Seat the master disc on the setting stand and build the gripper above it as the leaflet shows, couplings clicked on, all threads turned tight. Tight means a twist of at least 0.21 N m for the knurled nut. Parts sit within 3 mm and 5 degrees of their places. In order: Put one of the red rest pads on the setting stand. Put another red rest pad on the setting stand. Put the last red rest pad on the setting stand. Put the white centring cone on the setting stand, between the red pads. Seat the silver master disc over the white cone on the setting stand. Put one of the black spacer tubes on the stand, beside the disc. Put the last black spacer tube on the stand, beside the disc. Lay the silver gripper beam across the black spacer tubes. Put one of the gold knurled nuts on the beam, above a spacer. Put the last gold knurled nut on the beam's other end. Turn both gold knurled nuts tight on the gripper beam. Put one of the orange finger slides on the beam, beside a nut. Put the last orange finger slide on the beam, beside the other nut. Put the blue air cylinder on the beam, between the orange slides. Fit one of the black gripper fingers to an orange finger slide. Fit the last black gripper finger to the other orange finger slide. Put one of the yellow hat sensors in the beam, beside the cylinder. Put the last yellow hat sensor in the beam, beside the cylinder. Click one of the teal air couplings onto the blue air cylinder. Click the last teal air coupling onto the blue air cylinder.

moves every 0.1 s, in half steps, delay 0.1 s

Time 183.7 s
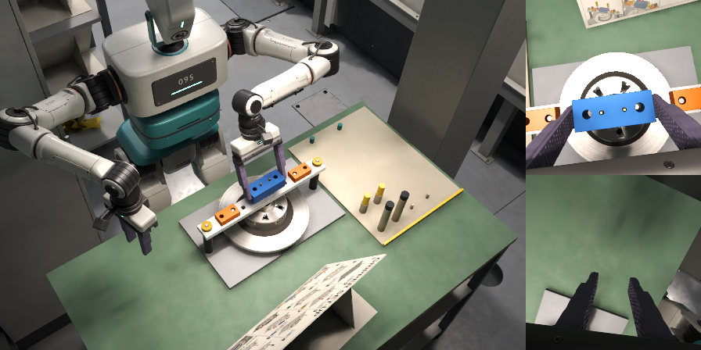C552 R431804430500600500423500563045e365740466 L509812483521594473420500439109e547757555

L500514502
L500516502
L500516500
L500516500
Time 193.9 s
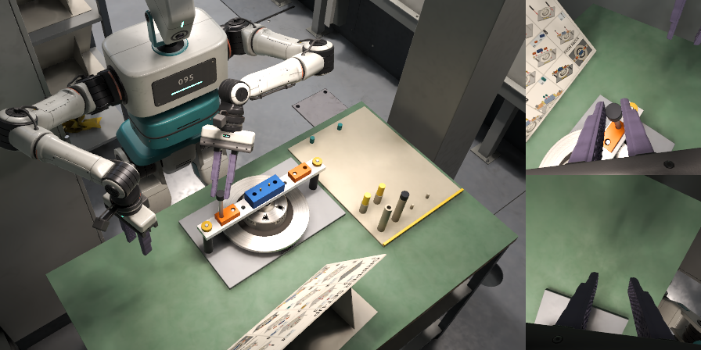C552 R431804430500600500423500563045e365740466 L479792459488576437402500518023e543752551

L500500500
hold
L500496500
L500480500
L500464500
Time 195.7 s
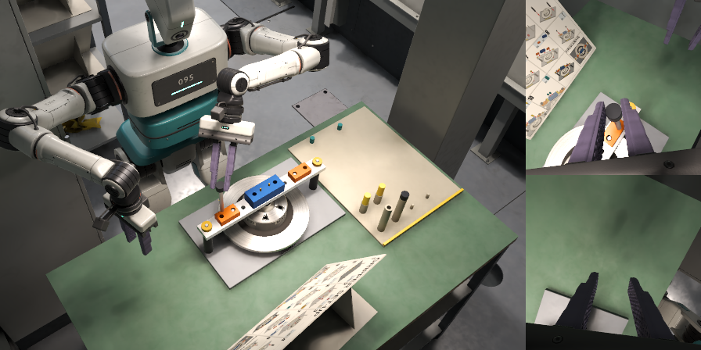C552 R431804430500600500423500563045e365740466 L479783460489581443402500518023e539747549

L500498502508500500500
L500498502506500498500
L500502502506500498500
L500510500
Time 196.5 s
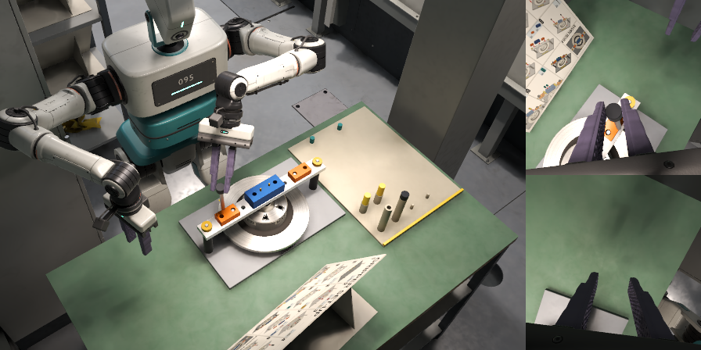C552 R431804430500600500423500563045e365739466 L479787460490585449402500518023e537747547

L500532502
L502534502
hold
hold
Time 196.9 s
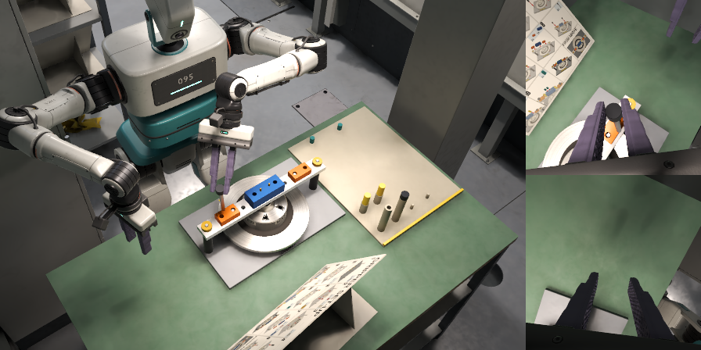C552 R430804430500600500423500563045e365739466 L479787460490584446402500518023e538748547

hold
L500514504
L502496504e490486498
L500478502
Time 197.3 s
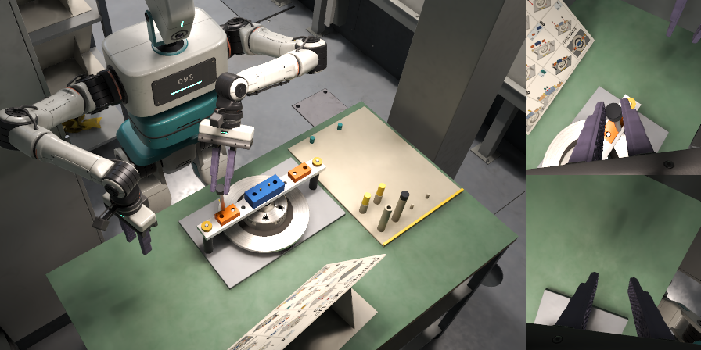C552 R431804430500600500423500563045e365740466 L479787460490585448402500518023e537748547

L500464500
L500472502
hold
hold
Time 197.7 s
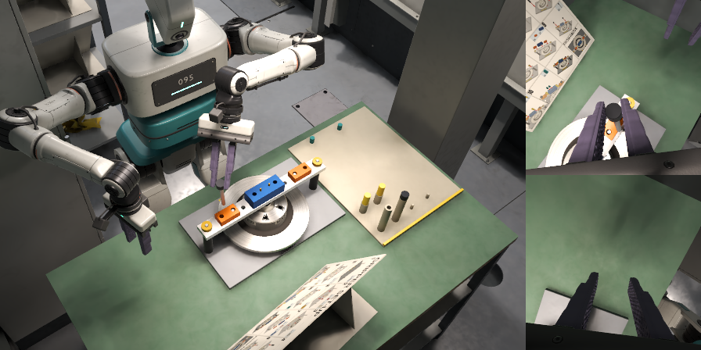C552 R431804430500600500423500563045e365740466 L479782460490586449402500518023e535744547

hold
L500500500496500500500
L500502500492500502500
L500502500492500502500
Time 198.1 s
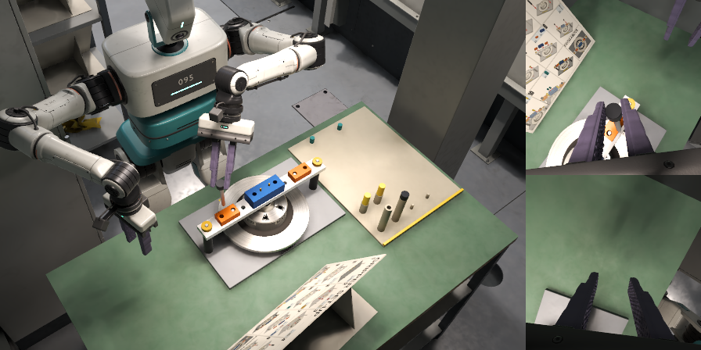C552 R431804430500600500423500563045e365740466 L479782460490584447402500518023e536744548

L500502500492500502500
L498502500492500502500
L500502500492500500500
L500502500492500500500
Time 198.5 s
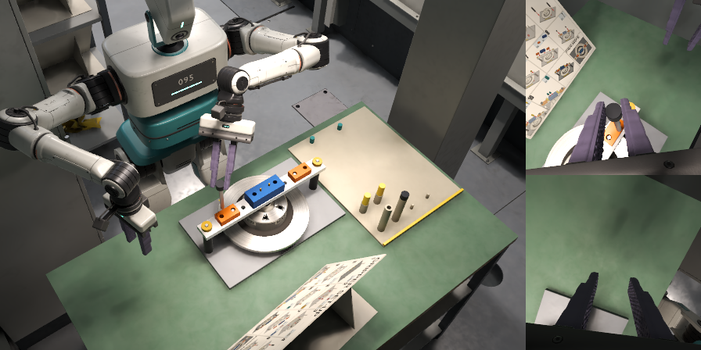C552 R431804430500600500423500563045e365740466 L479782460489581442402500518023e539746550

L498502500492500502500
L500502500492500502500
L502502500492500500500
L500502500492500500500
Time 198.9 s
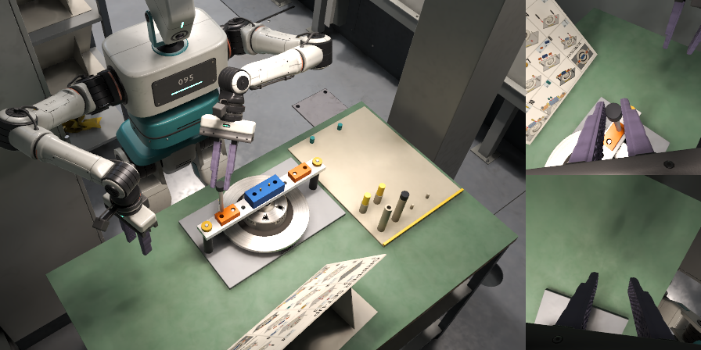C552 R431804430500600500423500563045e365740466 L479783460488577437402500518023e541747552

L500502500492500502500
L500504500494500502500
L500506500494500500500
L500512500
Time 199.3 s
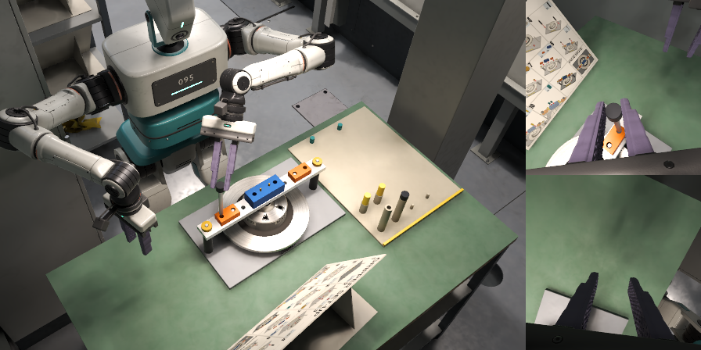C552 R431804430500600500423500563045e365740466 L479784460487573433402500518023e543749553

L500518500
L500520500
L500522500
L500524502
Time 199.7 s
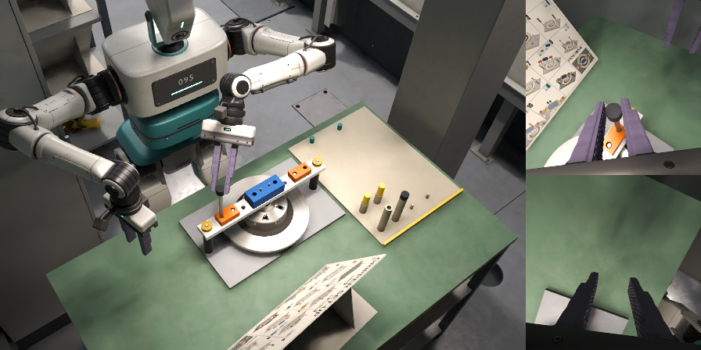C552 R431804430500600500423500563045e365740466 L479788460488573432402500518023e544751553

L500524502
L500514500
hold
hold
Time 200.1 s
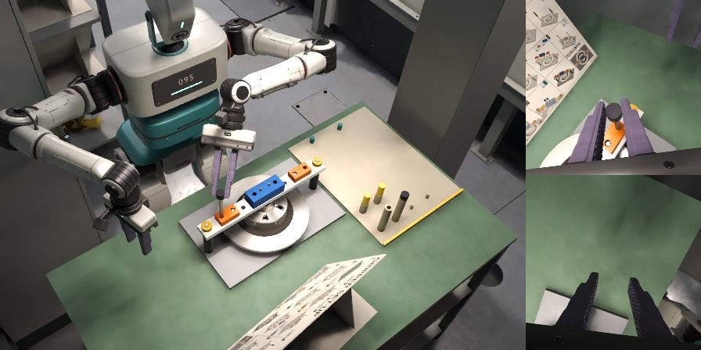C552 R431804430500600500423500563045e365740466 L479792460488573432402500518023e545753553

L498522500
L500546500
L500560500
L500562500
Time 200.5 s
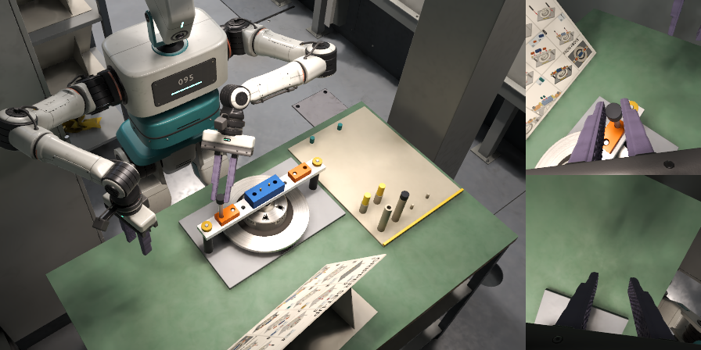C552 R431804430500600500423500563045e365740466 L479798460488573432402500518023e545756553

L500558500e508526500
L500552502e506522500
L500540502e504518500
L500526500500500500510e502510500
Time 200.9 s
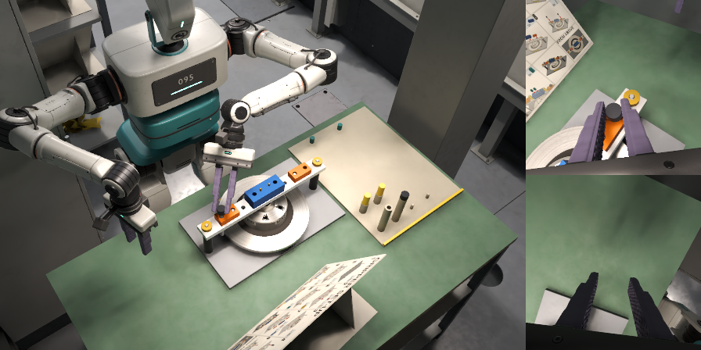C552 R431804430500600500423500563045e365739466 L479811460487573432402500518023e547762552

L500512500500500500509e502508500
Le500500500
hold
L500496500
